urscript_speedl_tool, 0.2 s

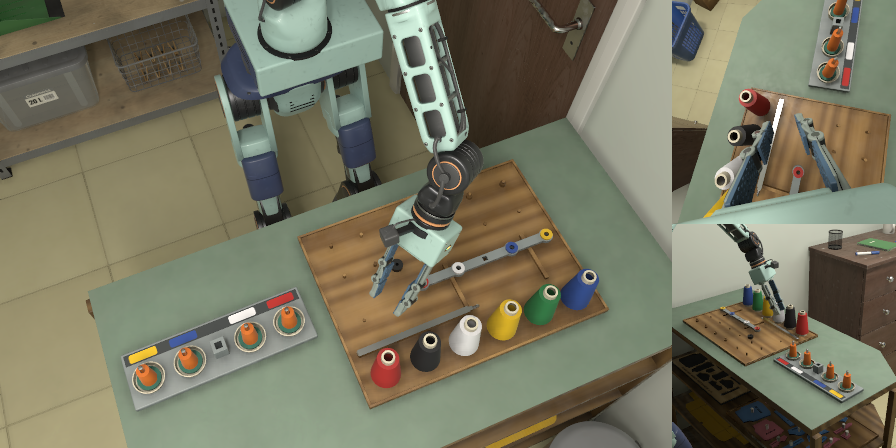R 75 1079 459, -30 89 -33, -75 -1 66, 40. Base. Camera 1221, -2 87 48, 100 2 0

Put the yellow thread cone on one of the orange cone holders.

speedl(in_tool([-0.120, -0.180, -0.086, 0.07, 0.02, -0.09]), a=5)
rq_move(181)
set_base([0.000, 0.000, 0.00])
